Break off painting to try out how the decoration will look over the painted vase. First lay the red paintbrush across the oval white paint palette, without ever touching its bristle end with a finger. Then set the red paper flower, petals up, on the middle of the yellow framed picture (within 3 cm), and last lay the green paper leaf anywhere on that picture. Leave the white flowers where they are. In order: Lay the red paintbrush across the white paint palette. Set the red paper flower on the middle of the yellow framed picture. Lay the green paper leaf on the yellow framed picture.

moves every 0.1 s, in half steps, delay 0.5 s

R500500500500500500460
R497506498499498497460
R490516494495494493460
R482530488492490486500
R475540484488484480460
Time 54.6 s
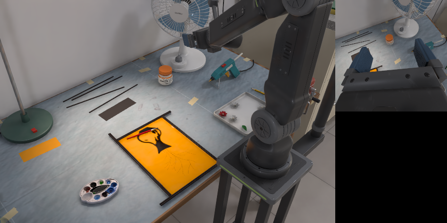C540 R522632505464540584590491543094

R471546482486480476460
R471548482484478475460
R472546480486478476460
R474544481486476476468
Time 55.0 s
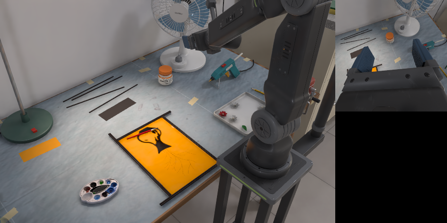C540 R520636504463545581587488547077

R474542481486474476500
R476542482487472479500
R477542483487472479500
R476540482486472481500
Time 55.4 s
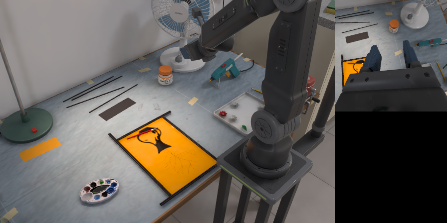C540 R515646500460559570576479561041

R474536481485470485500
R474536481486468488500
R474536481487466490500
R477538480485466490500
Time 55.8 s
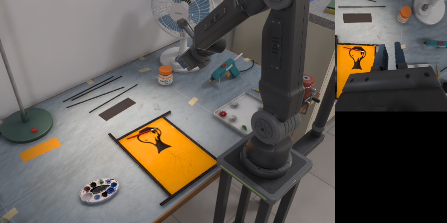C540 R509655496459572556559474577018

R476536482485466494500
R476536482486466497500
R476538482487466499500
R476538482487466502500
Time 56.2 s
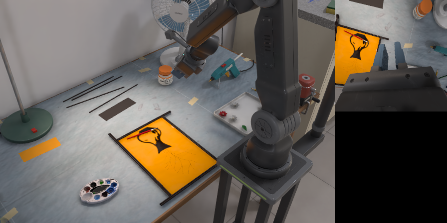C540 R504663492457582538537478590018

R474538481488466505500
R474536481488466505500
R475538479489466508500
R473540478489466512500
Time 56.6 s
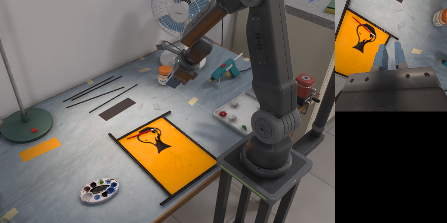C540 R499671488452586518513486598018

R470540479488466514500
R470542479490468515500
R469544478490470517500
R469546478490472517500
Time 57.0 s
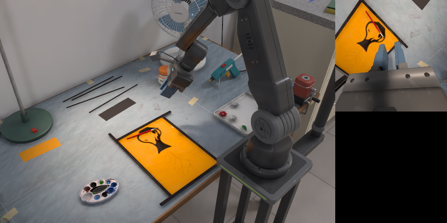C540 R493679484447585498488495599018

R472542480491476516500
R476534485495482513500
R485520490498490508500
R493508496
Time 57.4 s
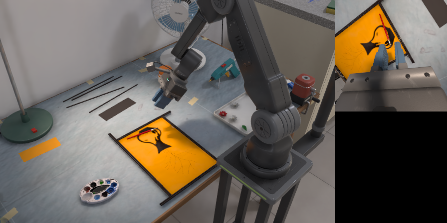C540 R487688480441578478466500594018

hold
hold
R499502497
R489510491
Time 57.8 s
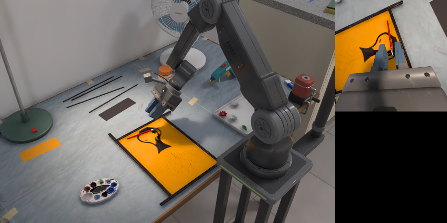C540 R482695476438571467453500588018

R477522483
R463534475
R456542469
R463540472
R476534482
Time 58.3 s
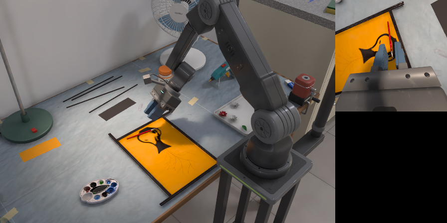C540 R481695476438571467453500588018

R484524491
R491516495
R497508498
hold
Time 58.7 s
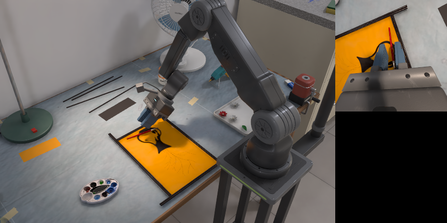C540 R474703470438571467453500588018

hold
R500500500500500500497
hold
hold
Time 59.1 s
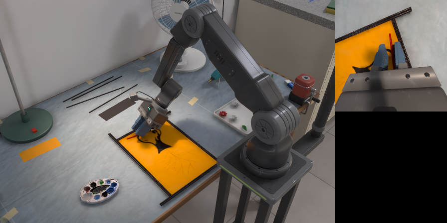C540 R471707468438571467453500588018

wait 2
R500500500500500500497
hold
R500500500500500500497
hold
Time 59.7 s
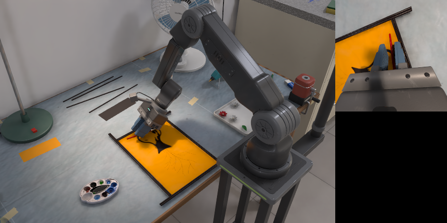C540 R471708468438571467453500588015

R500500500500500500497
hold
hold
R500496500
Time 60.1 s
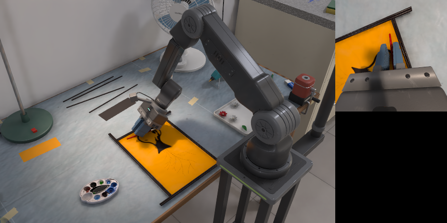C540 R471708468438571467453500588008

R500484500
R500470500500500500508
R500462500
R500462500
R500474500
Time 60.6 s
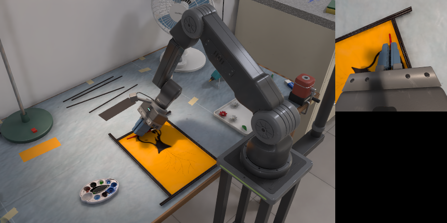C540 R471708468438571467453500588005

hold
hold
hold
hold
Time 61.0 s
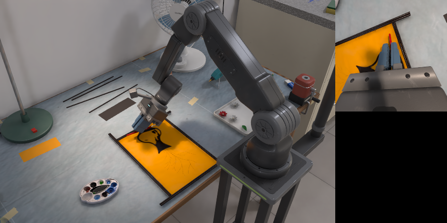C540 R471701468438571467453500588005

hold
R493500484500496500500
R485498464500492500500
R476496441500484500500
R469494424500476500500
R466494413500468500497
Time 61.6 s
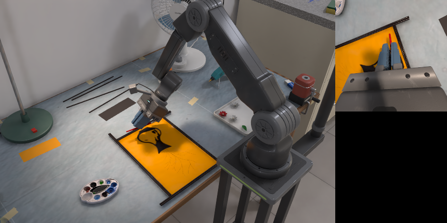C540 R471699468438571467453500588005

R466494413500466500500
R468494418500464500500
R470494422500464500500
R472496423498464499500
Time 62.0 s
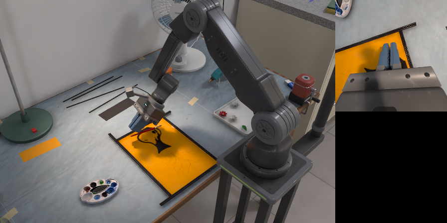C540 R467698459441571462446500584003

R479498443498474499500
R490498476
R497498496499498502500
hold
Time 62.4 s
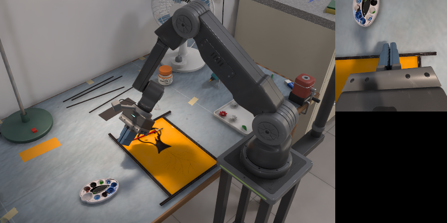C540 R460697442452571449427500568000

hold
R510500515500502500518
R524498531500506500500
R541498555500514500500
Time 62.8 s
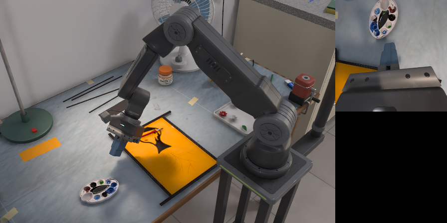C540 R456697432461571442417500556000

R553498570500520500500
R557498582500526500500
R560496586500530500500
R563498588500532500500
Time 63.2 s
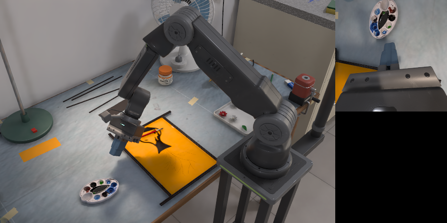C540 R458697434460571442418500557000

R563498588500530500500
R561498584501528498500
R555496578501524498500
R544498561500516500500
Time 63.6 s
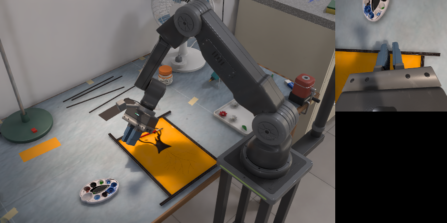C540 R469696449451570449428500569018

R530500544500508500500
R515500522500504500500
R505500507
hold
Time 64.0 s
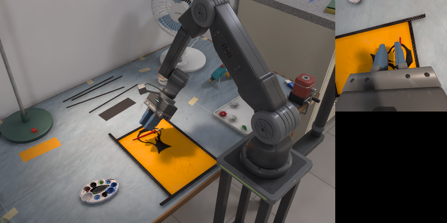C540 R482695467441571461445500583018

hold
R489510491
R474522481
R460534473
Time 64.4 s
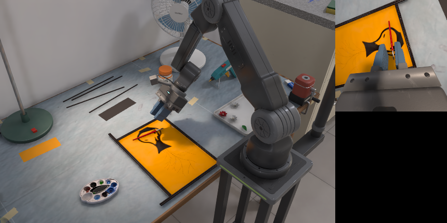C540 R487695475439570464450500586018

R453542469
R460542473
R474534481
R485524490
